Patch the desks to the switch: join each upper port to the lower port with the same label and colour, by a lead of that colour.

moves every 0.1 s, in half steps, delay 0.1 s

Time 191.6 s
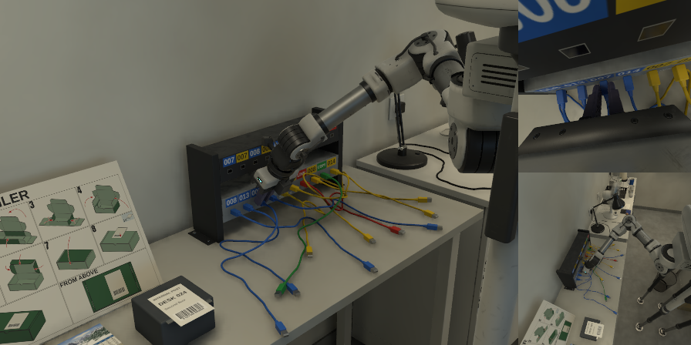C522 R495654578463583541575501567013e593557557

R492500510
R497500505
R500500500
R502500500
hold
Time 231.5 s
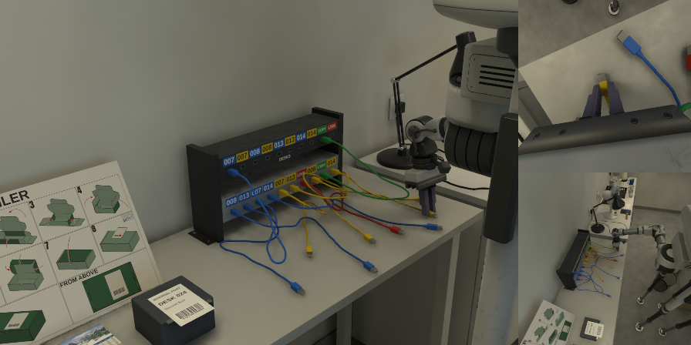C522 R609672588511598483417500444013e655589531

R498490502
R494470503
R489440504
R483414505
R473394507500498500500
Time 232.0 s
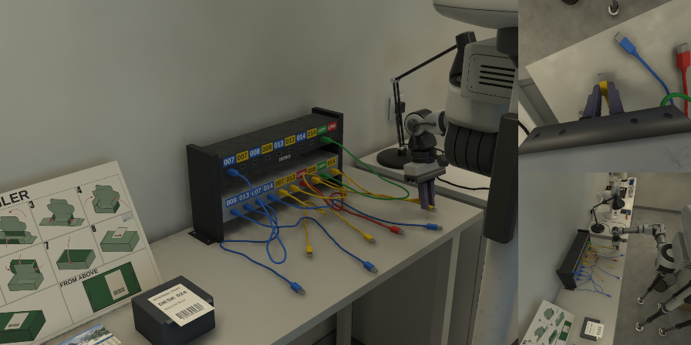C522 R607663589512598483417500444013e655583531

R463388508500492500500e487450517
R461398509500478500500
R463420508498456500500
R467440508498442500500
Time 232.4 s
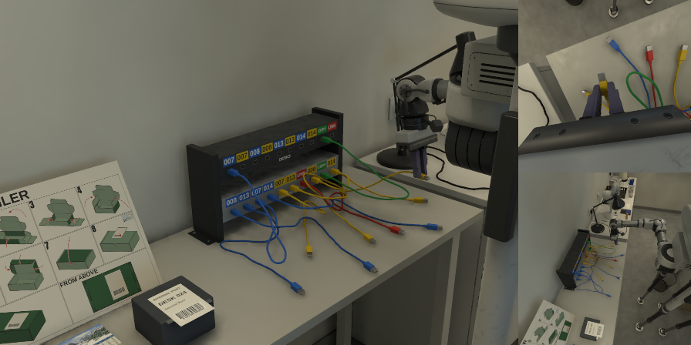C522 R600640591513598485424500435013e652572535

R468450505500436500500
R470454503500436500500
R468456502500436500500
R466458502500436500500
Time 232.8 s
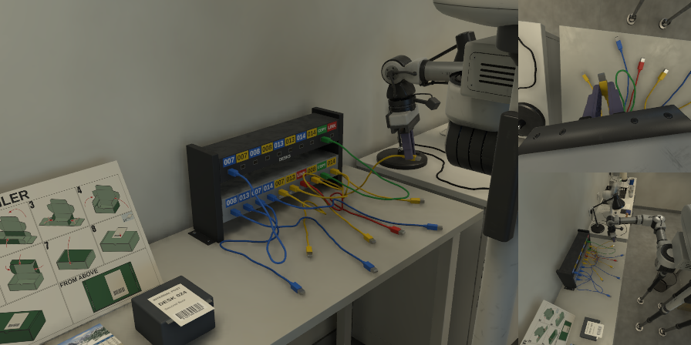C522 R593629592519598492463500407013e649566537

R465460500500436500500
R463462496500436500500
R460464493500438500500
R458470489500438500500
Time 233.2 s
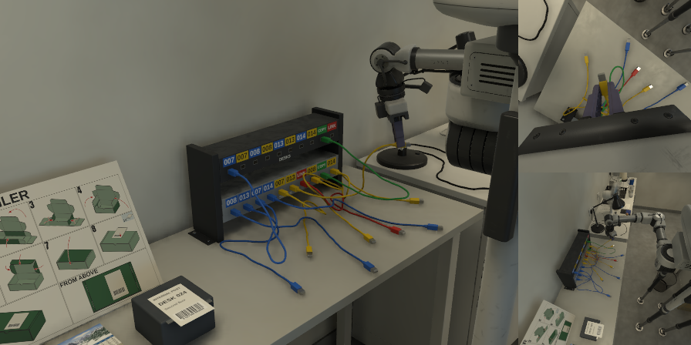C522 R585621591521598502510500401013e646561538

R453474486500436500500e491494506
R451480484500436500500e489500508
R449486485500436500500
R449492487500436500500
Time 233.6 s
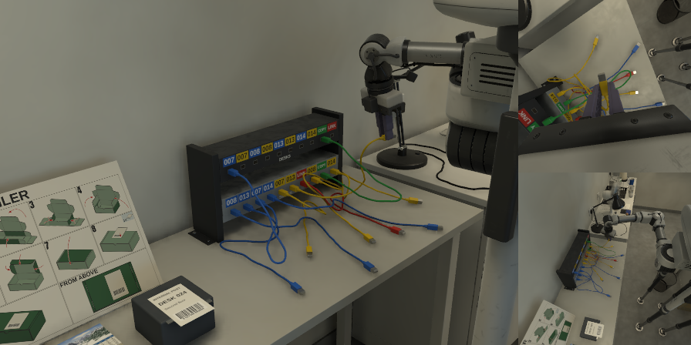C522 R575615588517598512555500416013e644560540

R449494487500436500500
R447496487498436500500
R445500487500436500500
R446502491500436500500
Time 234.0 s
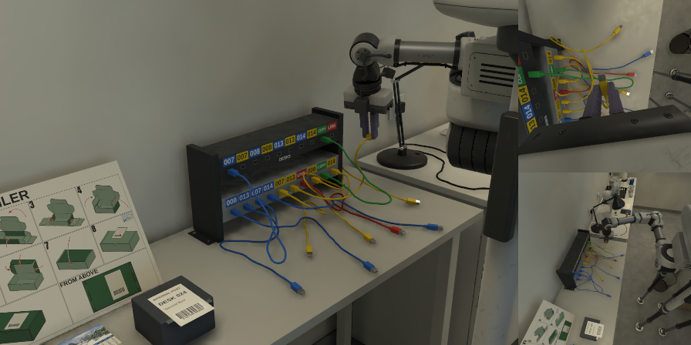C522 R563614586510598518587500452013e641560542

R446502491500436500500
R446504493500436500500
R446508495500436500500
R447510497500436500500
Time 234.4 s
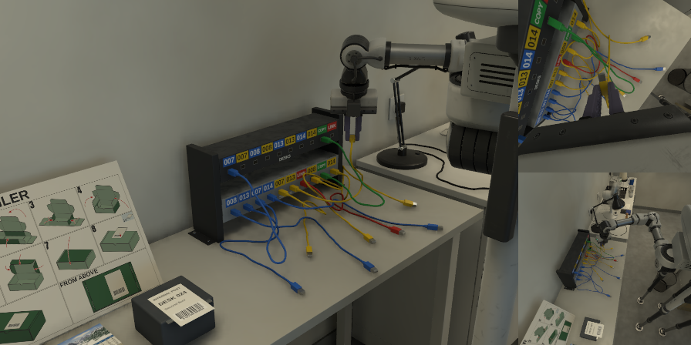C522 R552615584501598521600500498013e636562545

R447512499500436500500
R446516503500436500500
R440522506500436500500e465534522
R437532513500444500500e461534523
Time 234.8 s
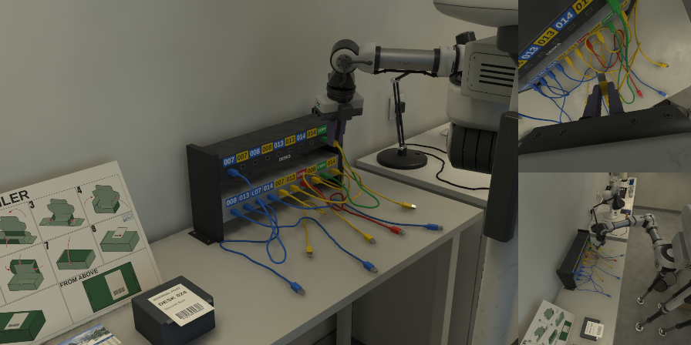C522 R540618584491598519590500544013e630567549

R435540523500460500500
R444538528500478500500
R458526530
R472514527
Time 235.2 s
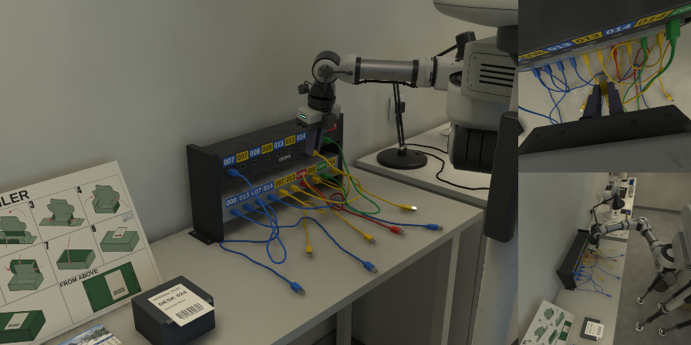C522 R527626589487598515575500566013e620572554

R481504521
R484500515
R490500512
R495500507
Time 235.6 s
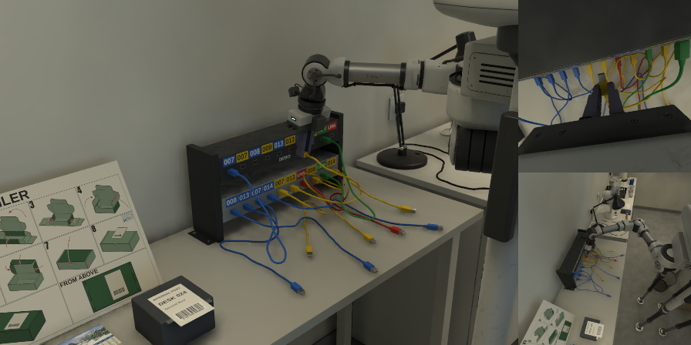C522 R523627594486598516575500566013e616572555

hold
R500498500
hold
hold
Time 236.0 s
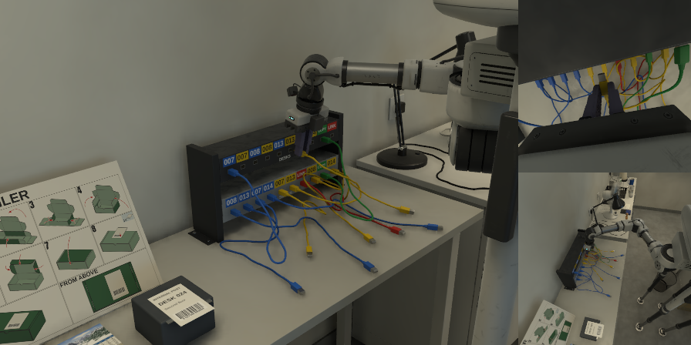C522 R523627594486598516575500566013e615572555

hold
hold
hold
hold
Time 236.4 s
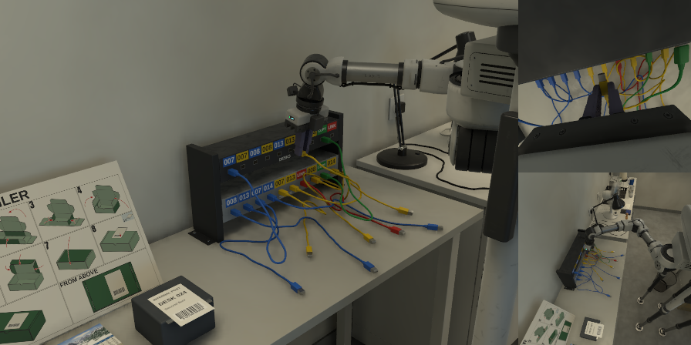C522 R523627594486598516575500566013e615572555

hold
hold
hold
hold
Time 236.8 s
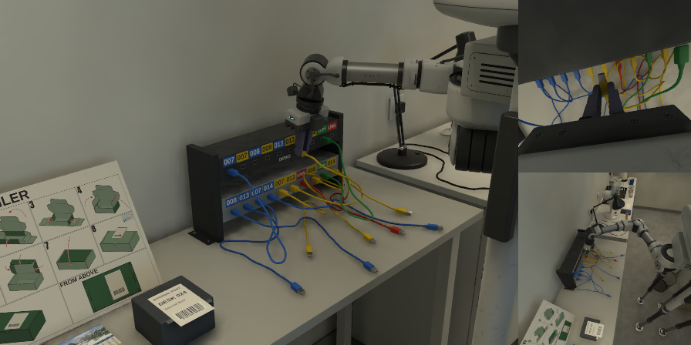C522 R523627594486598516575500566013e615572555

hold
hold
hold
hold
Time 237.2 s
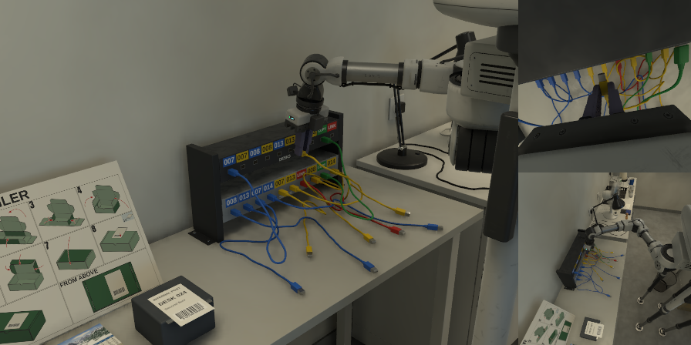C522 R523627594486598516575500566013e615572555

hold
hold
hold
hold
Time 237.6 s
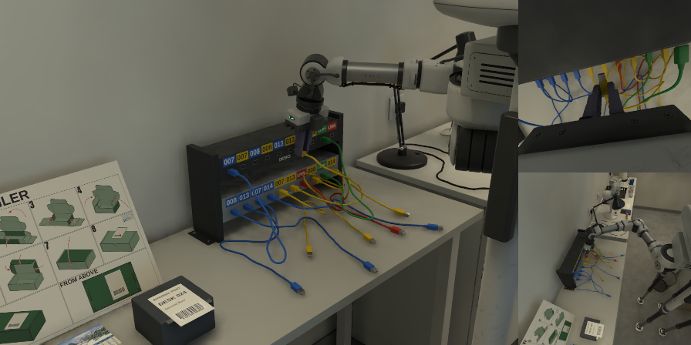C522 R523627594486598516575500566013e615572555

hold
hold
hold
hold
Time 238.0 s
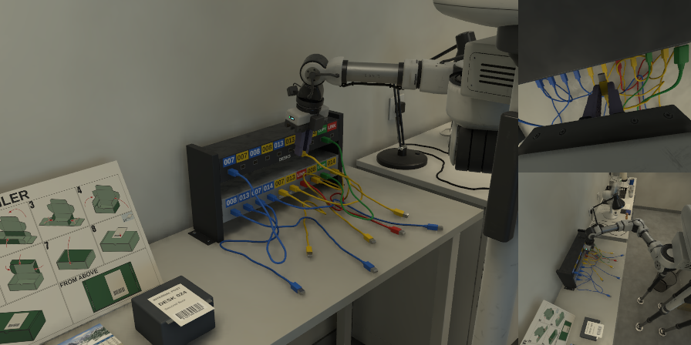C522 R523627594486598516575500566013e615572555

hold
hold
R497502505500498500500
R493502507
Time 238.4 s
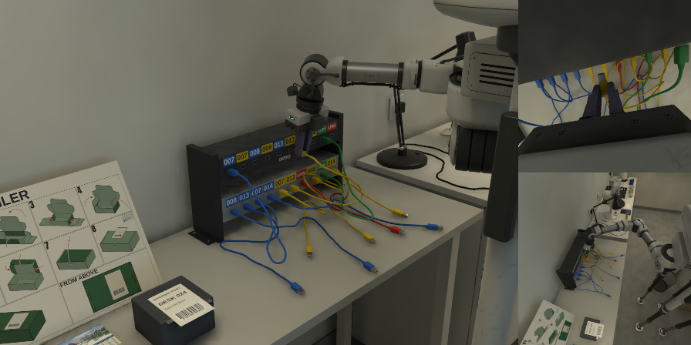C522 R523627594486598516575500566013e615572555

R491502508500498498500
R493500507
R495498507500500500500
R495500507
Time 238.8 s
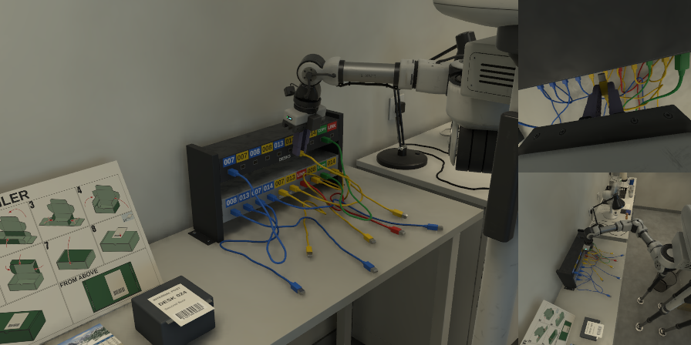C522 R521627596487598515574499567013e613572556

R495500507
R493500507
R493500507
R493500505
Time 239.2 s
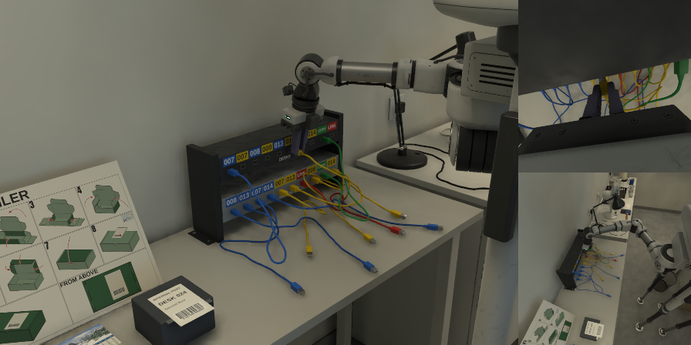C522 R520627597487598515575500567013e611572556

R495500505
hold
hold
hold
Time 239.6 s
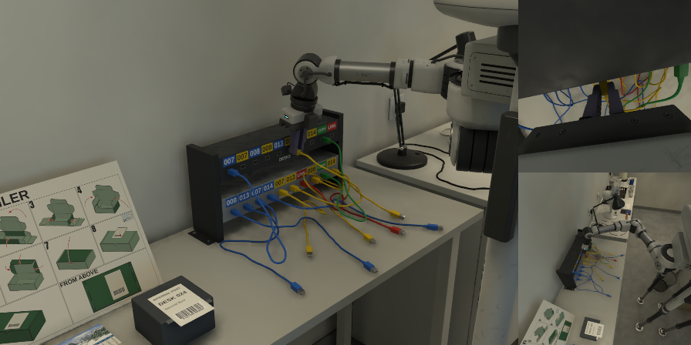C522 R519627598487598515575500567013e611572557

hold
R492500510
R486500515
R483500517
